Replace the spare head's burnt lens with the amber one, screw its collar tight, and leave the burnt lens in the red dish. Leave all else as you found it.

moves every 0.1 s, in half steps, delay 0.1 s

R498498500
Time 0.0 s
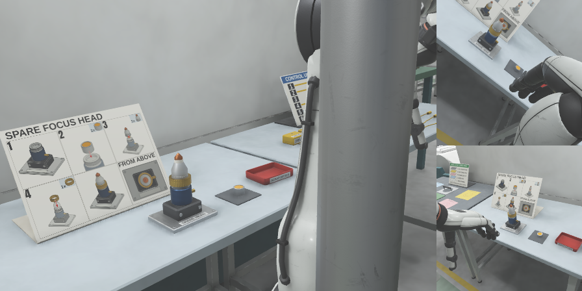C518 R578563466500600500429499570136t521485675i530648677m506649678r482650673l460647646e536504371

B501497500
B505488500
B511477500
B516466500
B520457500
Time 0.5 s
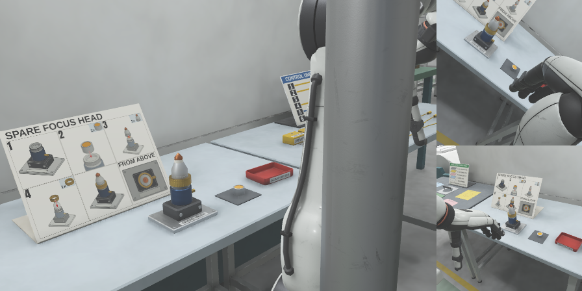C518 R580563473500600501429499570136t521484675i530648677m506649678r482650673l460647646e537504376

B523450500
B526445500
B527442500
B526443500
B525446500
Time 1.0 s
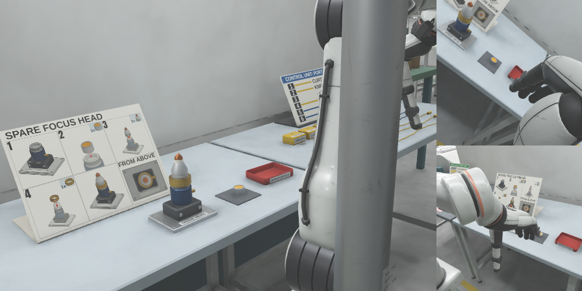C518 R591563503500600501429499570136t521484675i530648677m506649678r482650673l460647646e548504405

B522451500
B519457500
B515468500
R497498495 B510478500
B505490500
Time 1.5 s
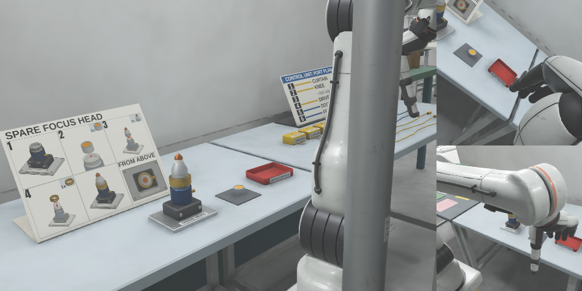C518 R600563527499600500429500570136t521484675i530648677m506649678r482650673l460647646e557504430

hold
hold
hold
hold
hold
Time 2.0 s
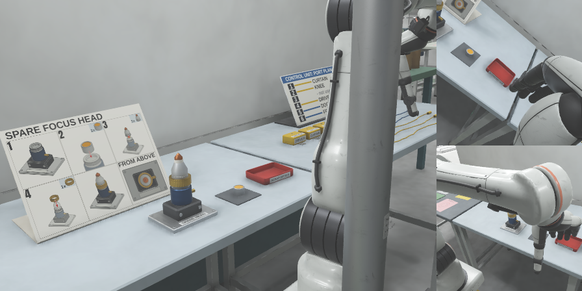C518 R600563528500600500429499570136t521484675i530648677m506649678r482650673l460647646e558504433

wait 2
Ri501500500r500493501l500499500
Ri502500500m501500500r500461498l502479508
Ri503500500m503500500r502417467l507436502
Rr503421431l510414467
Rm502500500r502458429l506438435
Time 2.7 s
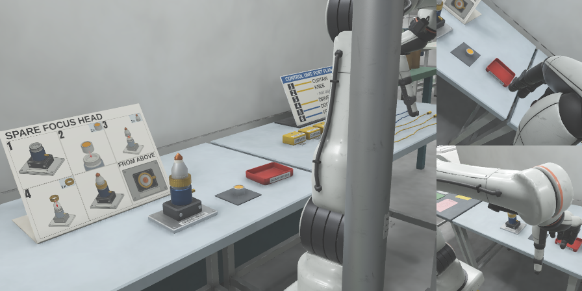C518 R600563528500600500429499570136t521485675i533648677m508649678r484578653l465596653e558504433

Rr501492464l502479443
Rr501500493l500500473
Rr501500497l502500495
R493500503500502500500t500504501i501493501m500496500r500501495l501501497
R477500509500508500500t500510501i501487501m500490500r500501495
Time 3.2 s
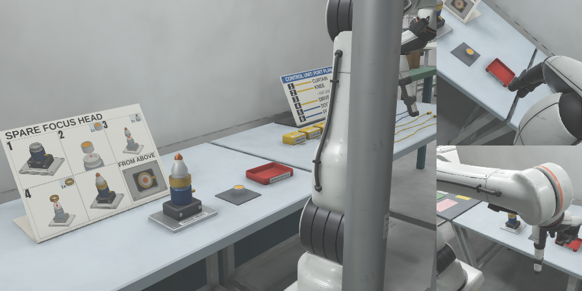C518 R600563528500600500429499570136t521484675i533648677m509649678r486556597l470554587e558504433

R457500517498518500500t500512501i500487500m500488500l500501498
R437502527500528498500t500513500i500489500m500488500
R416502534502534498500t500512500i500488500m500488500
R401502537502540498500t500513500i500488500m500488500
R395502538502544498500t500513500i500489500m500488500
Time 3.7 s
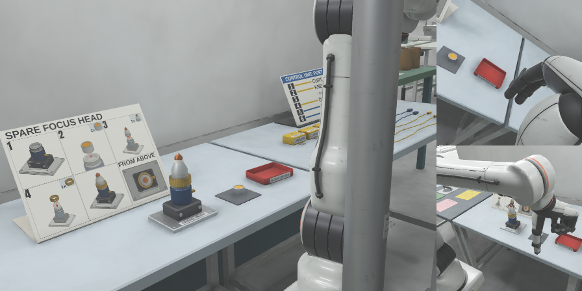C518 R585564535500600499447501585102t522504677i534625678m509630678r486557594l470556585e551504426

R398500532504542499500t500505500i500495500m500490500
R402500527506540499500t500504500i500497500m500495500
R407502522506536501500t500501500m500499500
R410502517504534501500t500510500i500494500m500496500r500500497l500500498
R413502513504534501500t500502500i500499500m500498500r500501500l501500500
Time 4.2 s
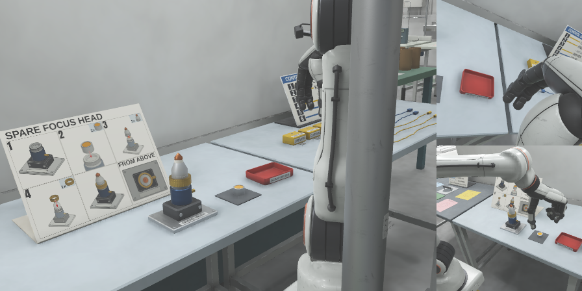C518 R559565543500600499482501598083t522514677i534617678m509619678r486557594l470556584e546504412

R412500509504534501500i500501500m500499500r500500501l500500501
R411502505502532500500
R409502502502532500500
R404502499502534500500
R399502494502538500500
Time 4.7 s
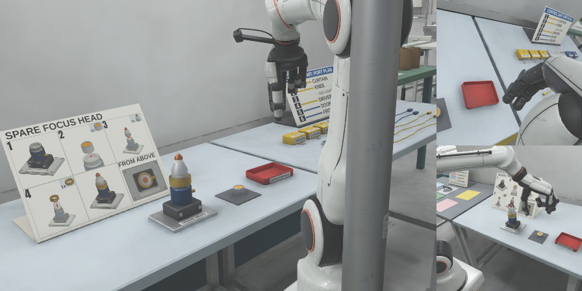C518 R535566544500600500515500599080t522516677i534617678m509617678r486557594l469556585e551505409

R394504490500540500500
R383506484500544500500
R376506476500546502500
R376506468498546502500
R378506460496548501500
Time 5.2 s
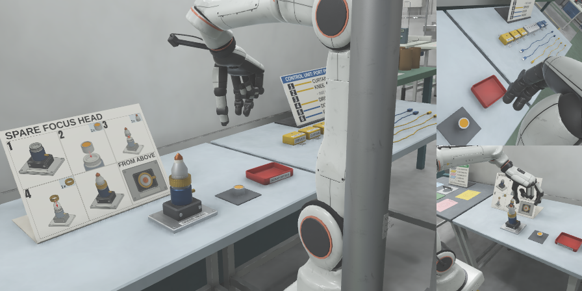C518 R504567539500600502553498585080t522516677i534617678m509617678r486557594l469556585e551504421

R381508455496548501500
R388512452496548501500
R409524457496548501500
R428538463495548503500
R456550476495546503500
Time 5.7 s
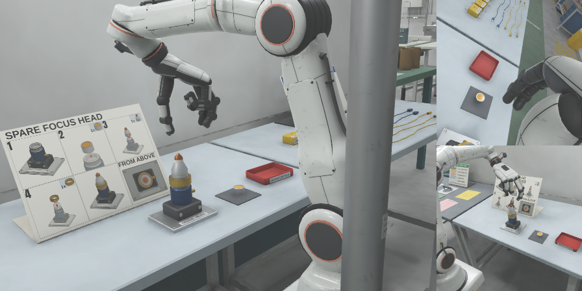C518 R475570528501600502586498552080t522516677i534617678m509617678r486557594l469556585e531507439

R476554486495544503500
R491548494495536503500
R498534498496524501500
R502516498498512502500
hold
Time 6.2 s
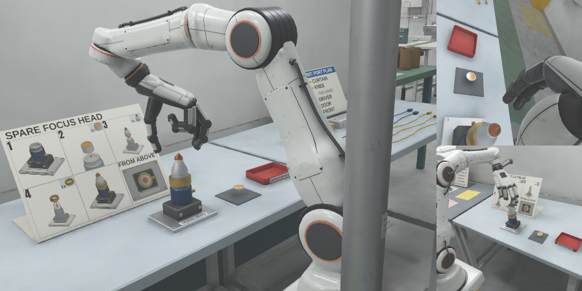C518 R469582525501600501598499522080t522516677i534617678m509617678r486557594l469556585e519512448

hold
R502500500
R502502500500502500500
R502506498500510500500
R502514498500522500500
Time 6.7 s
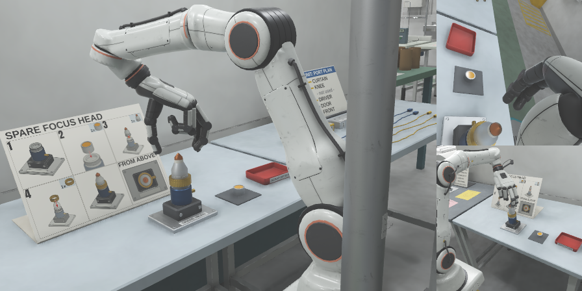C518 R469582525500600500598500520080t522516677i534617678m509617678r486557594l469556585e519513448

R502526500500534500500
R502534500500544500500
R500538500500552502500
R502542500500558502500
R502542500498558500500
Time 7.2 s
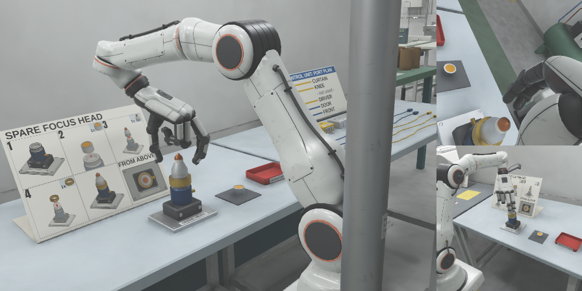C518 R469591525500600501598500480080t522516677i534617678m509617678r486557594l469556585e513518456

R502540500498556500500
R502538498500554502500
R504534499500550502500
R502526498500538502500
R502520498500530502500
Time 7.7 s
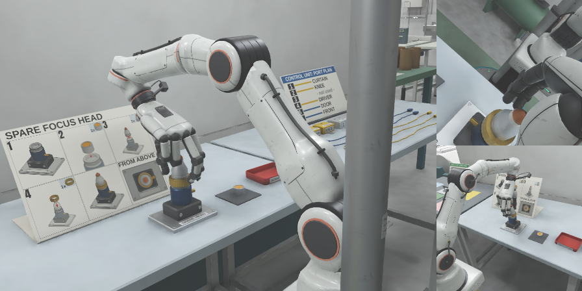C518 R469601525501600500576499435080t522516677i534617678m509617678r486557594l469556585e510525467

R502514498500522502500
R502510498500516502500
R502504498500508502500
hold
hold
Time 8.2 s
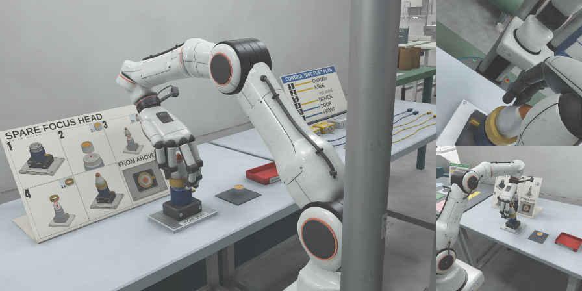C518 R469605525500600500565500424080t522516677i534617678m509617678r486557594l469556585e510527470

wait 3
R502498498
hold
hold
Rt500503500i500497500m500497500
R500498500t500509500i500491500m500491500
R500496500t500512500i500488500m500488500
Rt500511500i500488500m500488500
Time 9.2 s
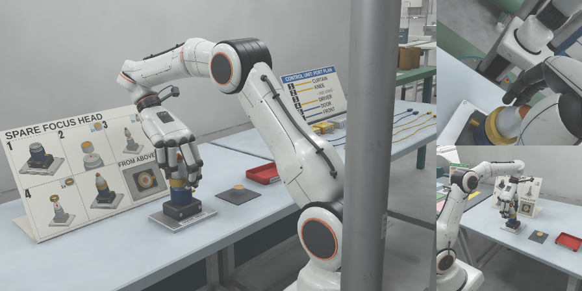C518 R469604525500600500565500424072t522519677i534613678m509613678r486557594l469556585e510527470

R502498498502498500500t500510500i500488500m500488500
Rt500498500i500498500m500498500
R502498500500498500500t500508499i499497499m500498499r500500498l501500498
Rt501520496i499492498m500494497r500500496l501501496
R502500500500494500500t502528494i499487497m500489496r500500496
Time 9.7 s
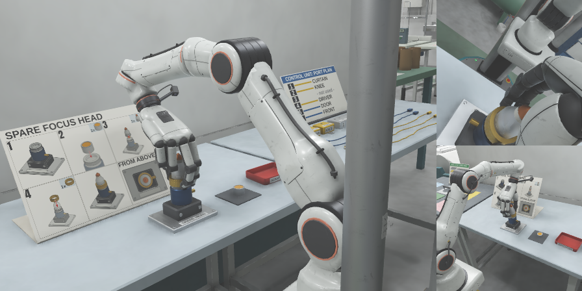C518 R469604525500600500566500425054t522527677i534603678m509602678r486557594l470556584e510527469

R502498498500490500500t502525494r500500496l501501496
R502498498500486500500t502528494i498483497m500485496r500500496l501501497
R502498498500480500500r500500496l501501497
R502498498500468500500r500501496l500501497
R502498500500460500500t503528493r500501496l500501497
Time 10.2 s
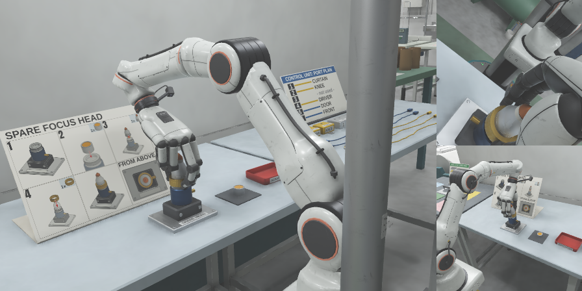C518 R469604525500600500574500432050t521530677i534602678m509601678r486557587l470557578e510526468

R502498500500450500500
R500498500502438500500r499501496l500501497
R500498500502420500500
R500498500500406500500
R500498500500400500500r500502499l500500499
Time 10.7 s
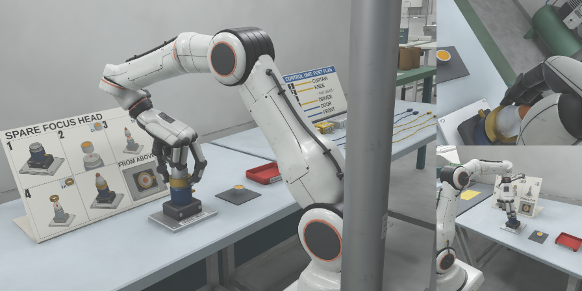C518 R469604525499600499598500480050t521530676i534602678m509601678r486558581l469559574e511520459

R500498500502400500500
R498498500502398500500
R498498500502400502500r499502499
R496498499502402502500
R497498497502406502500
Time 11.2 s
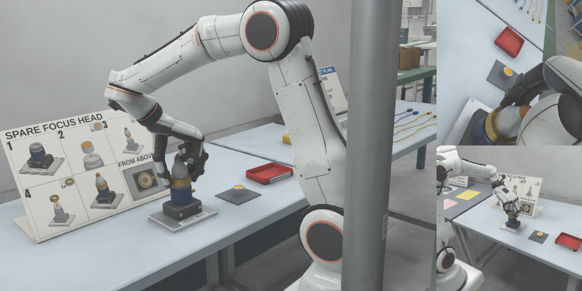C518 R470604525501600499573500569050t520530676i534602678m509601678r486560580l469559573e527508440

R497498497502404502500
R497500497499408504500
R497500495499418504500
R497500495499430504500t506528493
R497500495499440504500
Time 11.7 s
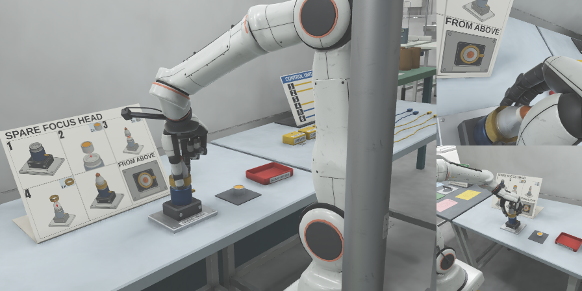C518 R470604526502600500496500600050t519530676i533602678m509601678r485561580l469559573e546504427

R497500495499450504500
R497500495499458504500
R497500495499462504500
R497500495498466502500
R497500495498468502500
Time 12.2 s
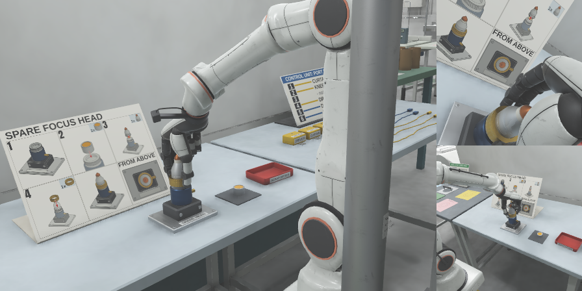C518 R470604526501600501450499587050t520530676i533602678m509601678r485561580l469559573e550504423

R497500495498468502500
R497500495498468502500
R497500495496466501500
R497500495496464501500t507528493i498483496
R497502495498460502500
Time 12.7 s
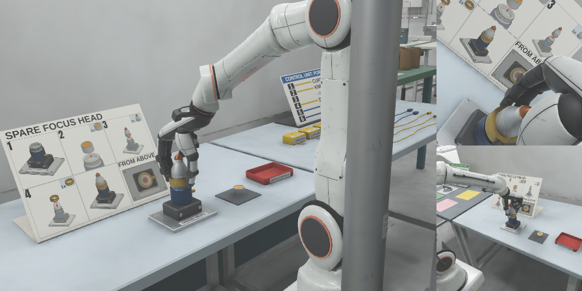C518 R470604526501600501426500567050t520530676i533602678m509601678r485561580l469559573e549504425

R497502493498456502500
R497500493496448501500
R497502493496442501500
R497502493496434499500
R498500491496428499500
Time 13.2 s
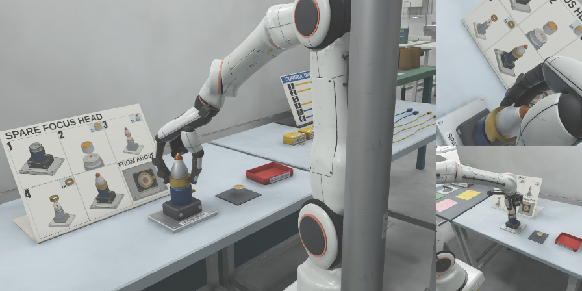C518 R469604526500600502404499527050t522529676i533601678m509600678r485561580l469559573e545504433

R499500494494422499500
R499502494494414499500
R499500494494410499500
R499500494494412499500t503529493i499484496m500488496
R501500494495426497500
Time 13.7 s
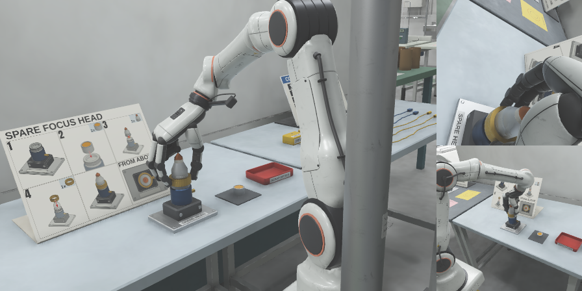C518 R469604526499600502412500453050t523529677i533601678m509600678r485561580l469559573e536510454

R501500494495444497500
R501500494497468497500
hold
hold
R503500497t503524495i499488498m500491497
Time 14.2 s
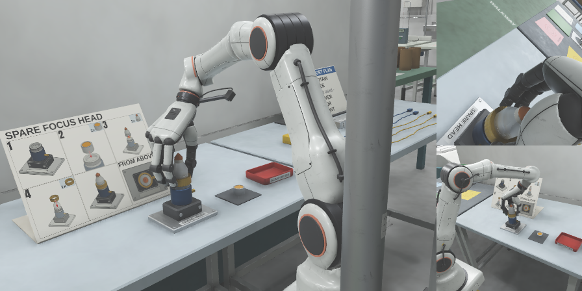C518 R469604526499600501440500420050t522528676i534600678m509599678r485561580l469559573e530516464

R502498498498502498500t501509499i499496499m500496499
R504498499498508498500t500499500i500501500m500501500
R504498499500516500500t500499500i500501500m500501500
R504498499500532500500t501499500i500501500m500501500
R502498498500550500500t501498500i500502500m500501500
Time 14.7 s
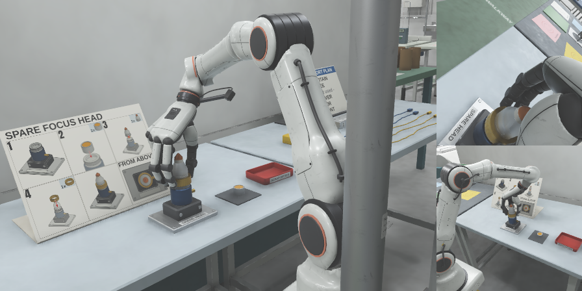C518 R469604526500600500436500423054t521527677i534603678m509602678r485561580l469559573e530516464

R502498498502572500500t501495500i500505500m500505500r500499501l500499501
R502496498502588502500t500493500i500509500m500512500r501497504l501497504
R503496497503592503500t500496500m500509500r500498504l501499504
R503496497503592503500r500498509l501498507
R503496497503586503500l501499506
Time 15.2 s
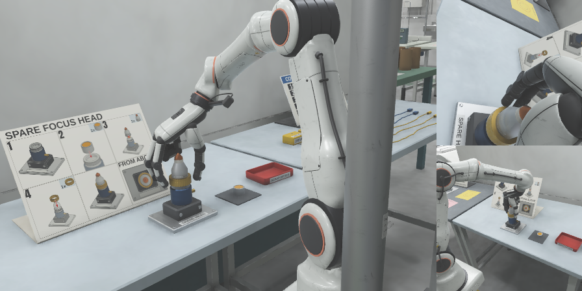C518 R469604526501600499402501479070t522520677i534611678m509612678r486559583l469557576e539508448

R502494498503578503500r500500505l500500504
R500496498504568501500r500500503l501500502
R500496498506560501500r500500503l501500502
R498496498504552501500
R500496498504546501500r500500502l500500502
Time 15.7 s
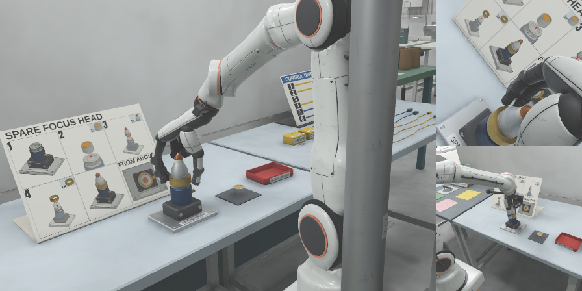C518 R470604525500600499411501547071t522520677i534612678m509613678r486558592l470556583e546504430

R500498498504542501500
R498496498502540500500
R498496498502536500500
R498498500502534500500
R498498498502534500500
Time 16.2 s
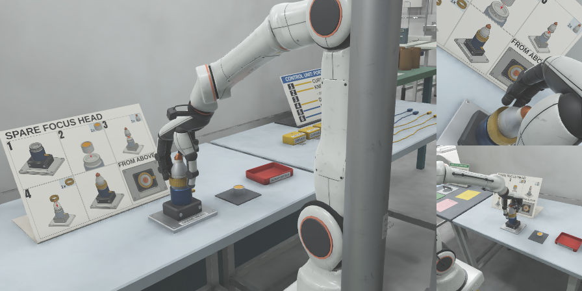C518 R470604525500600499436500577071t522520677i534612678m509613678r486558594l469556585e550504423

R498498500502536500500
R500498500500538500500
R500498500500542498500
R498498500500550498500
R498498500500558498500
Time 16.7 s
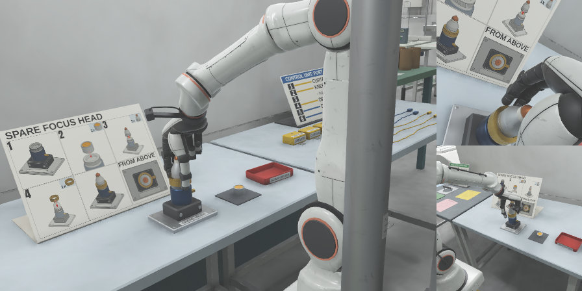C518 R470604525500600499467500594071t522520677i534612678m509613678r486558594l469556585e550504423

R500500500500572498500
R500498502502586498500
R498498502502594498500
R498500502500598498500
R498502502498600498500
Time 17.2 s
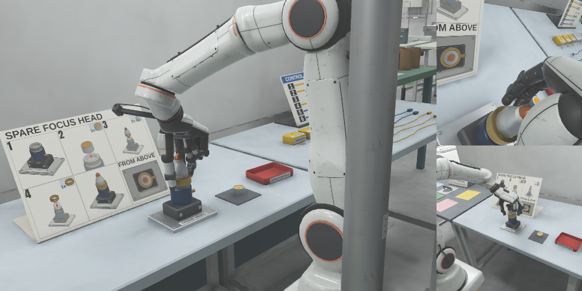C518 R469603525499600501538500593071t522520677i534612678m509613678r486558594l469556585e539505432

R500502500498604498500
R500502500498606498500
R500502500498606500500
R502504502498606500500
R502502502496606499500
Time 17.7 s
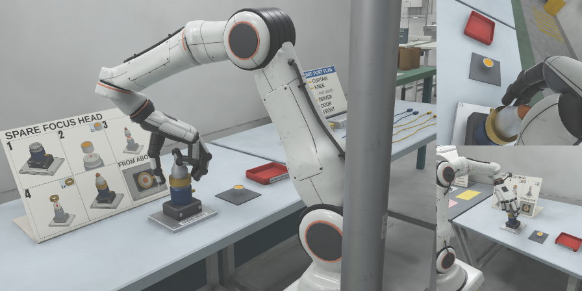C518 R469603525500600502598500521071t522520677i534612678m509613678r486558594l469556585e516514450

R502502500498608502500
R502504500498602502500
R504502499498584502500
R502502500498562502500
R502498498500536502500
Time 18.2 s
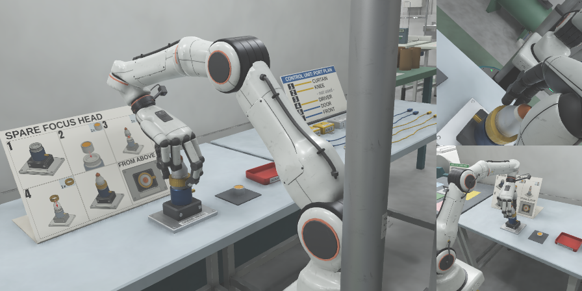C518 R469604525501600501576500435071t522520677i534612678m509613678r486558594l469556585e509526467

hold
hold
hold
Rt500502500i500498500m500498500
R502500500t500508500i500492500m500492500
R502500500500498502500t500512500i500488500m500488500
